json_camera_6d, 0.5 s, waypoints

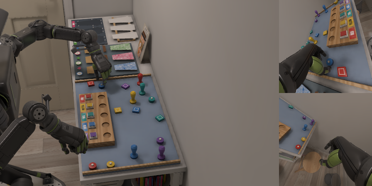R -222 200 1378, 0 78 62, 100 -2 3, 27, tips 15 18 125, 15 76 126, 7 44 74, -10 40 66, -22 39 60. L -194 -63 1992, -1 78 62, -63 -49 60, 26, tips 14 -19 124, 14 -75 125, 7 -43 74, -10 -40 66, -21 -39 59. Base. Camera 2046, 1 -78 -62
{"right": {"position": [-0.222, 0.200, 1.378], "rotation": [-0.041, -0.623, 0.781, 0.999, -0.025, 0.033], "gripper": 0.027, "thumb": [0.015, 0.018, 0.125], "index": [0.015, 0.076, 0.126], "middle": [0.007, 0.044, 0.074], "ring": [-0.010, 0.040, 0.066], "little": [-0.022, 0.039, 0.060]}, "left": {"position": [-0.194, -0.063, 1.992], "rotation": [-0.775, 0.384, -0.502, -0.632, -0.489, 0.601], "gripper": 0.026, "thumb": [0.014, -0.019, 0.124], "index": [0.014, -0.075, 0.125], "middle": [0.007, -0.043, 0.074], "ring": [-0.010, -0.040, 0.066], "little": [-0.021, -0.039, 0.059]}, "base": [0.000, 0.000, 0.000]}

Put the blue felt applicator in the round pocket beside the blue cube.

{"right": {"position": [-0.222, 0.200, 1.378], "rotation": [-0.043, -0.624, 0.780, 0.999, -0.026, 0.034], "gripper": 0.026, "thumb": [0.015, 0.018, 0.125], "index": [0.015, 0.076, 0.126], "middle": [0.007, 0.044, 0.074], "ring": [-0.010, 0.040, 0.065], "little": [-0.021, 0.039, 0.060]}, "left": {"position": [-0.191, -0.043, 2.005], "rotation": [-0.770, 0.385, -0.509, -0.638, -0.477, 0.604], "gripper": 0.026, "thumb": [0.015, -0.019, 0.124], "index": [0.014, -0.075, 0.125], "middle": [0.007, -0.043, 0.074], "ring": [-0.010, -0.040, 0.066], "little": [-0.021, -0.039, 0.059]}, "base": [0.000, 0.000, 0.000]}
